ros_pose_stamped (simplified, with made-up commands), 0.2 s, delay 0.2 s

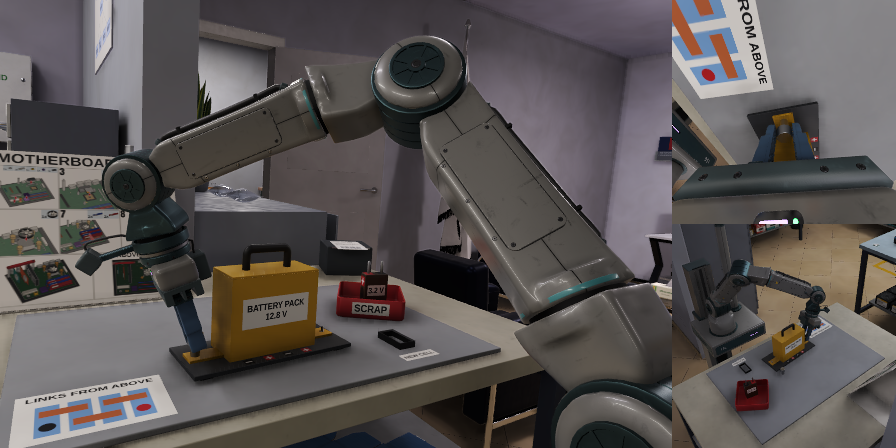R 525 225 50, -1 -31 -95, 100 -3 0, 23. Base. Camera -85 383 289, 85 -52 -12, -52 -85 6
pose: {position: {x: 0.5248, y: 0.2246, z: 0.0496}, orientation: {x: 0.709, y: 0.687, z: -0.113, w: 0.110}}
gripper: {position: 0.0227}
base: {forward: 0.0000, left: 0.0000, turn_left: 0.000}

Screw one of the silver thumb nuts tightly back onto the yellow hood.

pose: {position: {x: 0.5249, y: 0.2221, z: 0.0498}, orientation: {x: 0.710, y: 0.686, z: -0.114, w: 0.110}}
gripper: {position: 0.0157}
